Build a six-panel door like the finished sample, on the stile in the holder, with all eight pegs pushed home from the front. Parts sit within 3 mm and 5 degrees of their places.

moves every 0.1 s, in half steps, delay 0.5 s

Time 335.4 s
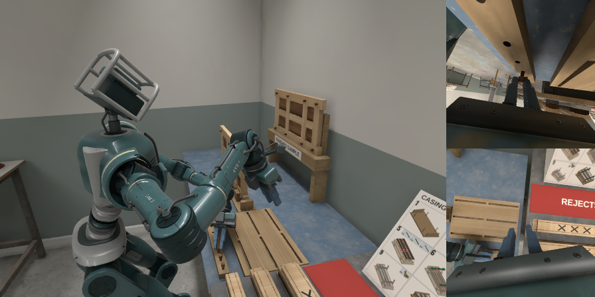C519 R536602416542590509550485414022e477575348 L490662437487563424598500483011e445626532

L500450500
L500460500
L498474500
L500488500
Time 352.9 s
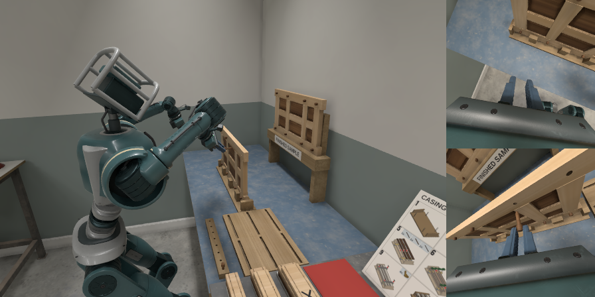C519 R499606547555570545519542411012e489541455 L445601596531591528539514409021e358578589

R520498504
R520500504
R514500503
hold
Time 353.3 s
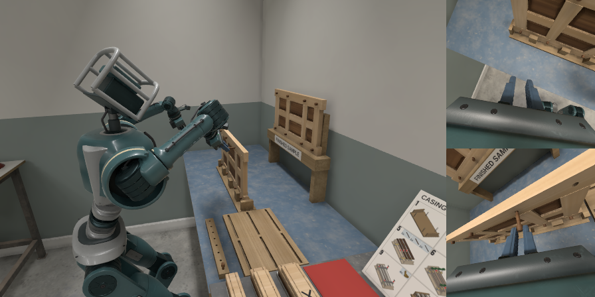C519 R504606548554572544518541411012e491542454 L445601596531591528539514409021e358578589

hold
hold
hold
R506500502
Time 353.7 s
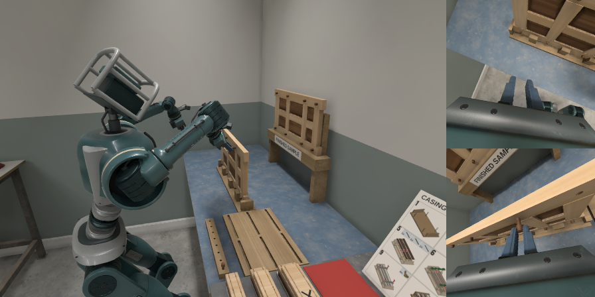C519 R507605549554572544518541411012e491543454 L445601596531591528539514409021e358578589

R510500503
R514500503
R518500503
R524500504
R527500506
R520500504
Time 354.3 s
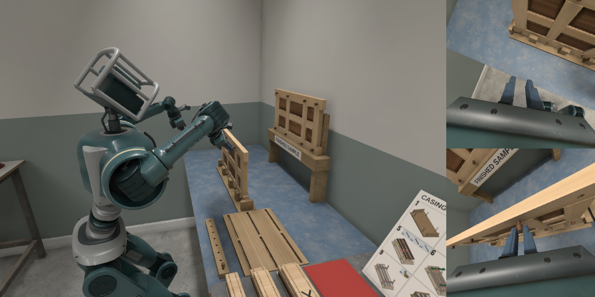C519 R508605549554572544519541411012e492544454 L445601596531591528539514409021e358578589

hold
hold
hold
R498500500
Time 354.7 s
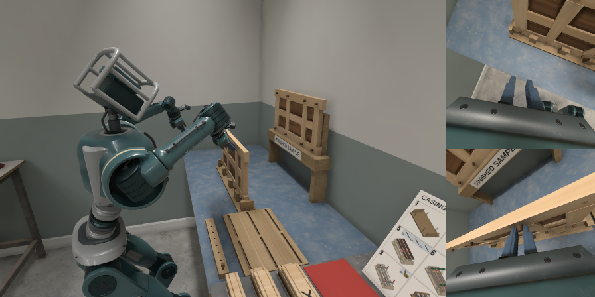C519 R512605550554572544519541411012e493545454 L445601596531591528539514409021e358578589

R492500499
R488500497
R484500497e494490500
R488500497e494490500
R494500498500500500515
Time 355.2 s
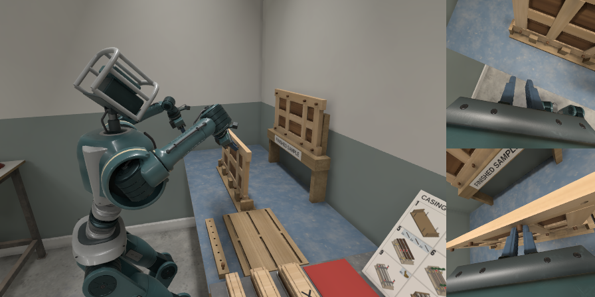C519 R513605550553572544519541411012e493546454 L445601596532591528539514409021e358578589

R498500500500500500510
R500500500
hold
hold
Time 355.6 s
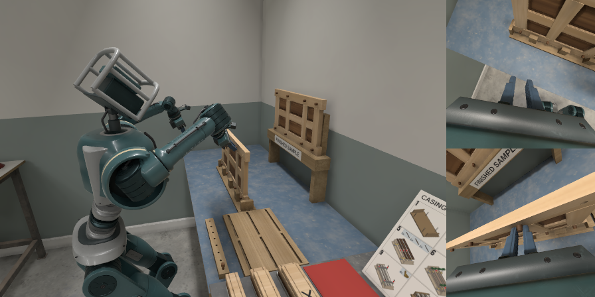C519 R511605550554572544519541411012e492544454 L445601596531591528539514409021e358578589

hold
R475490494500500502500
R452484482498498506513
R450496450493496517500
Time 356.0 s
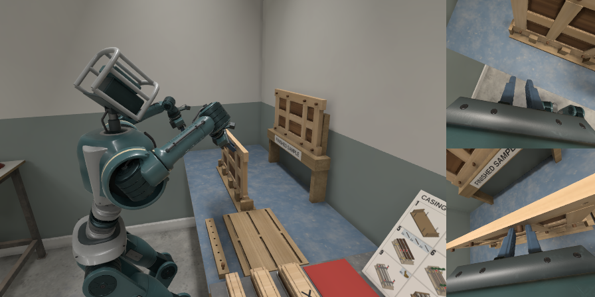C519 R510605549554572544519541411022e492544454 L445601596531591528539514409021e358578589

R465520415488494527500e533488433
R479536395485492533500e545500414
R487540391485492535500e549514408
R491542390485492535500e546524404
R493544390485492533500e540530404
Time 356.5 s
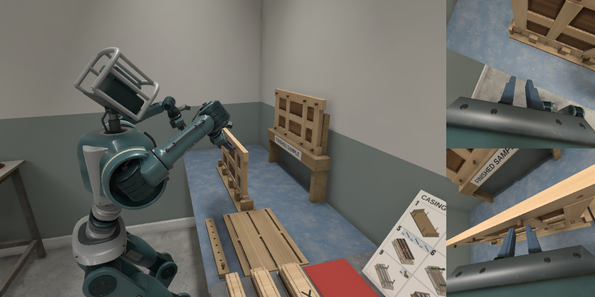C519 R504603547551574544518541411027e493541450 L445601596531591528539514409021e358578589

R493544388485492533500e534538403
R491544388483492536500e526540406
R491542388483490536500e520544406
R491540388483490536500e515548409
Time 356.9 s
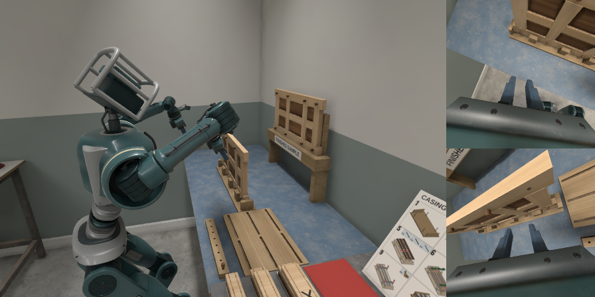C519 R500610525530587538514536408035e502543431 L445601596532591527539514409021e358578589

R493540388483492536500e507546411
R493540388483492536500e499544416
R491540388483492536500e494544422
R491540388483492536500e490544427
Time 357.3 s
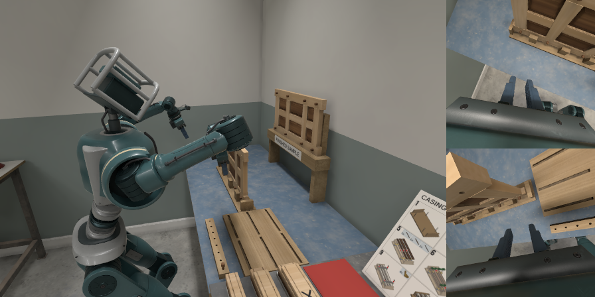C519 R498619502506595529512529405035e508551411 L445601596531591527539514409021e358578589

R493538388483492536500e487540433
R495538388483492536500e483536437
R493536388483490536500
R493536388483490534500
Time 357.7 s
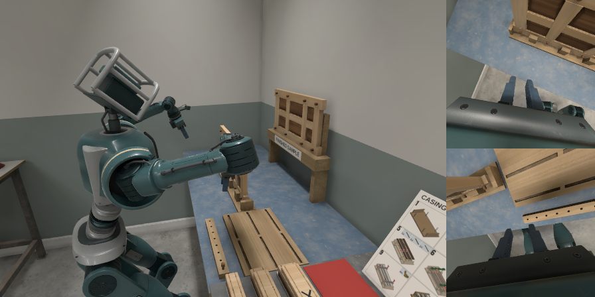C519 R497627479481596518512521403035e508560393 L445601596531591527539514409021e358578589

R495534388483492534500
R495536388483492534500
R495538388485492533500
R494540396484492531500e488522481
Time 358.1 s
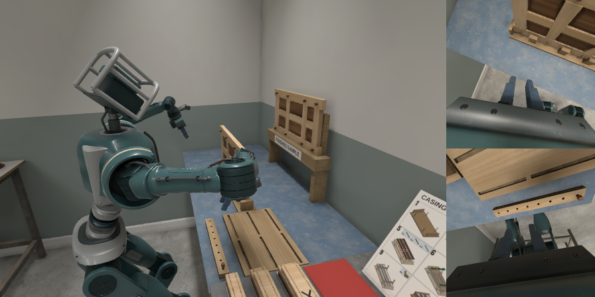C519 R495635456456590506513512402035e505568380 L445601596531591528539514409021e358578589

R496542426486492523500e500516498
R499544458491494515500e509516513
R501536484495496508500
R500522496
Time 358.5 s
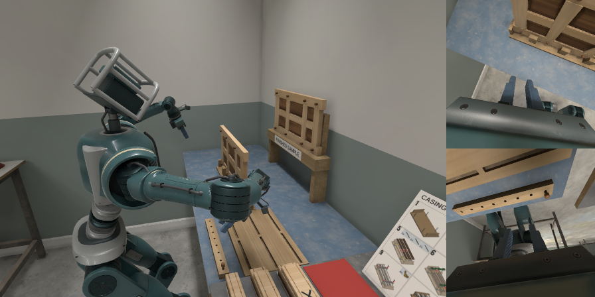C519 R494642433436576493517505402035e500575371 L445601596531591528539514409021e358578589

R500510500
hold
hold
hold
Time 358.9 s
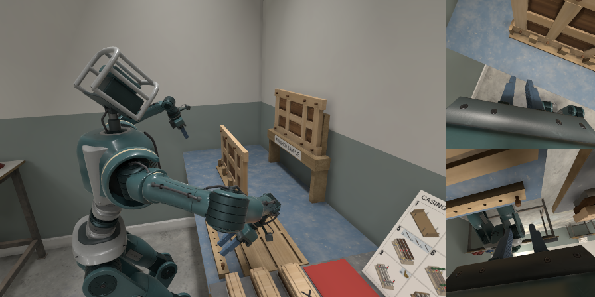C519 R493650419425564484521500402035e501578371 L445601596531591528539514409021e358578589

R500500500
hold
hold
R500512500
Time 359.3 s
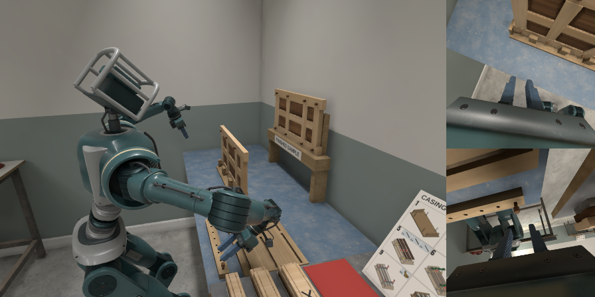C519 R493652419425564483521500402035e501579372 L445601596531591528539514409021e358578589

R500526500
R500538500
R500542500500500502489
R500534500
R502522500
R500510500500500498500
R500504500
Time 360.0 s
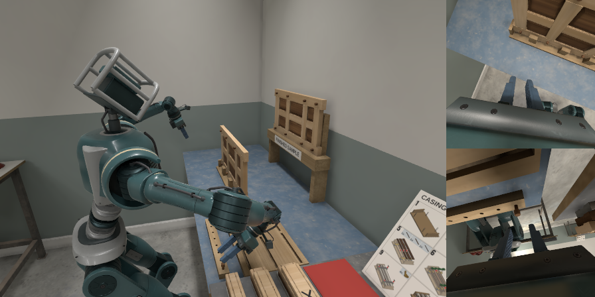C519 R493656419425564483521500402035e502581374 L445601596531591528539514409021e358578589

R500500500
R500500500500500500476
hold
hold
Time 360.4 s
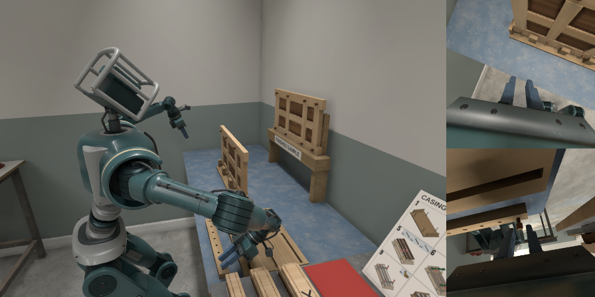C519 R493662419424563483521500402024e503583376 L445601596531591528539514409021e358578589

hold
R500498500
R500486500
R500472500
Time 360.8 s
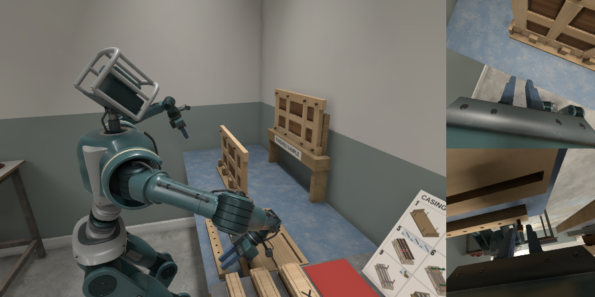C519 R493662419425564483521500402016e503583376 L445601596531591528539514409021e358578589

R500458500
R500450500e493478485
R500458500e493482489
R500476500e496488496
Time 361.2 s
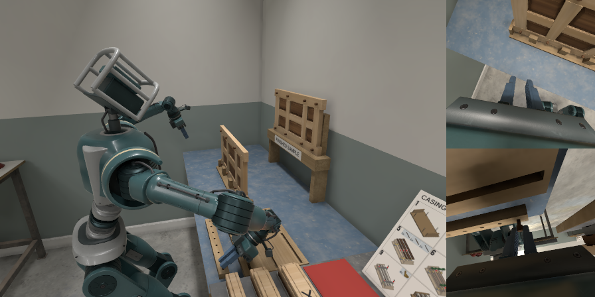C519 R493661419425563483521500402012e503583375 L445601596531591528539514409021e358578589

R500490500
hold
hold
hold
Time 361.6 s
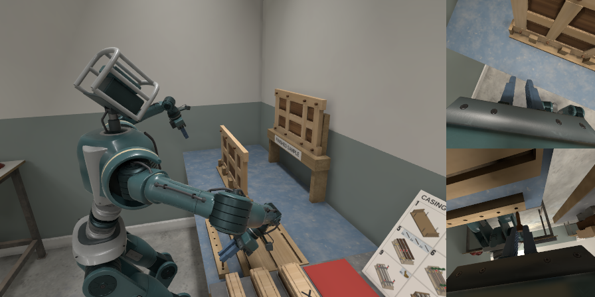C519 R493653419425564483521500402012e501579372 L445601596531591528539514409021e358578589

R500496504502500496500
R501492512501500490500
R500484530503500482500
R500478550504500478500
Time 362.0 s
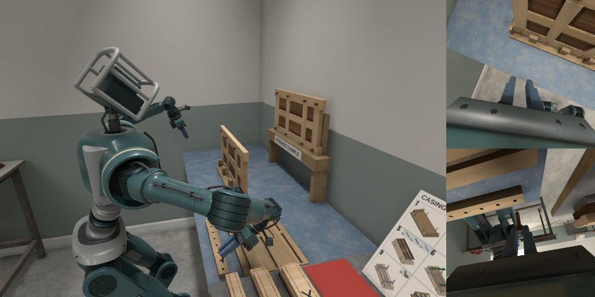C519 R493651419425563483521500402012e501578372 L445601596531591528539514409021e358578589

R502472568508500471500
R500466580509500465500
R501464586509502463500
R501462588509502463500e517462541
R503462586509500463500
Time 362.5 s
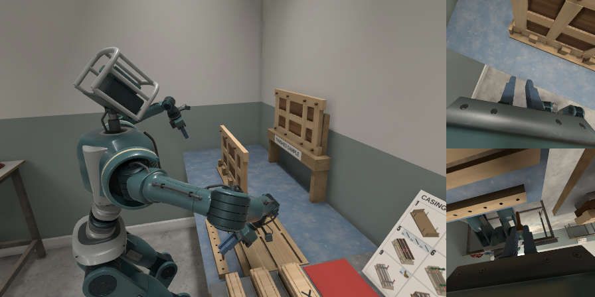C519 R493649423431570484521499402012e501576372 L445601596531591528539514409021e358578589

R503462586509500463500
R501464584509500465500
R503462586509500463500
R503462584509500463500
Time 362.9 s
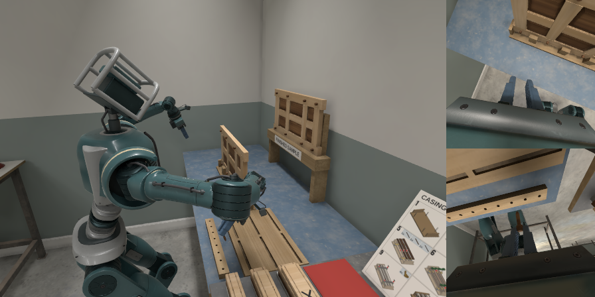C519 R493642440450586489521500402012e504570378 L445601596531591528539514409021e358578589

R503460584509500463500e504448574
R503460584509500463500
R503460584509500463500
R503458584509500463500
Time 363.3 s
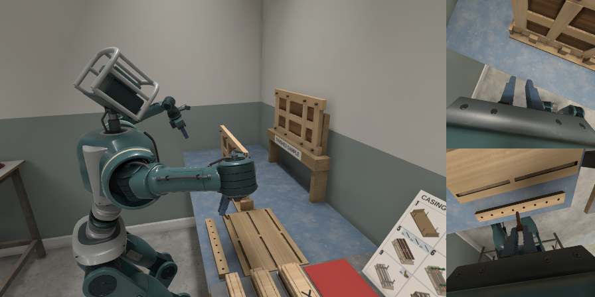C519 R494634458475597494521500402012e508562390 L445601596531591528539514409021e358578589

R505456584509500463500
R503456584509500463500
R503456588509500463500e467452589
R503456588509500463500e459454590
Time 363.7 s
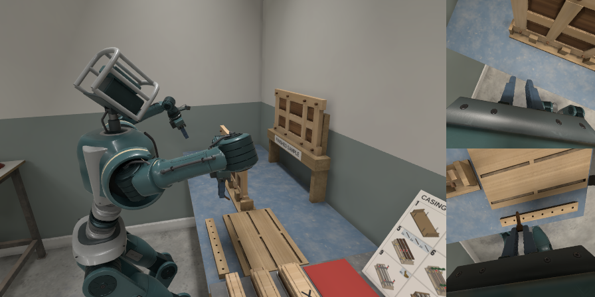C519 R494626476502600500521500402012e508551406 L445601596531591528539514409021e358578589

R503456586509500463500
R505456586509500463500
R511458581507500465500
R521472562506500471500
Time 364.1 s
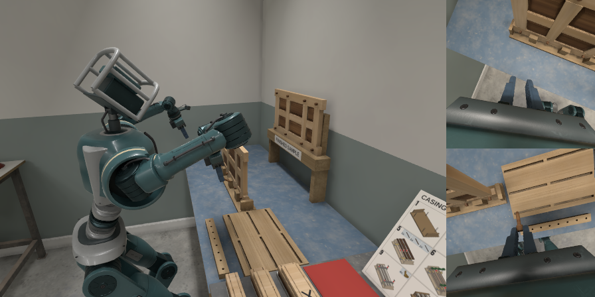C519 R495617494528596506521500402012e503542425 L445601596531591528539514409021e358578589

R533490541504498480500
R534502521503498490500
R527506510502500496500
R516504503
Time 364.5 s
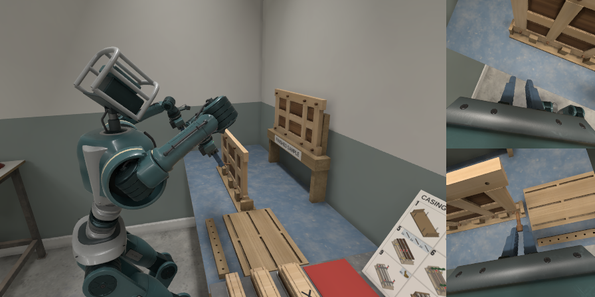C519 R496607512553584512521500402012e493536442 L445601596531591528539514409021e358578589

R508502501
Re496496500
R502502500
hold
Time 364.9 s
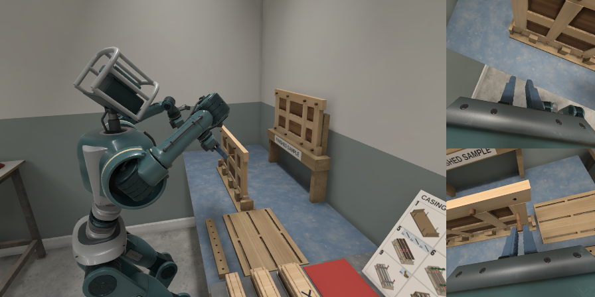C519 R502605520563577514522500402012e492537446 L445601596531591528539514409021e358578589

hold
hold
R512500503498500504500
R524498504496500506500
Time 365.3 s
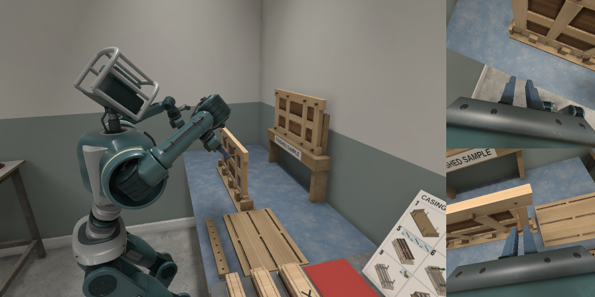C519 R504606520563576514521500402012e492536446 L445601596531591528539514409021e358578589

R526500504498500506500
R520500504
R518500505
R518500505
